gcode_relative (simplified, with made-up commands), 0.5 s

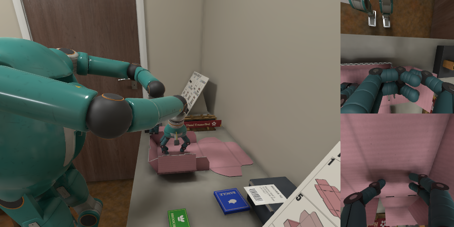R 498 19 23, -2 31 -95, -100 0 2, 50, tips 0 -34 146, 12 33 147, -12 33 146. L 410 115 49, -9 18 -98, 3 98 17, 0, tips 0 31 129, 12 21 97, -12 22 95. Base. Camera 430 -646 425, 8 94 -33, 100 -9 -2

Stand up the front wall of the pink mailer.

T1 G91 G1 X0.0 Y0.0 Z0.0 A0.0 B0.0 C0.0 S53.2
T2 G91 G1 X2.4 Y-0.2 Z0.5
T2 M100 (middle) 0.0 -1.7 5.5
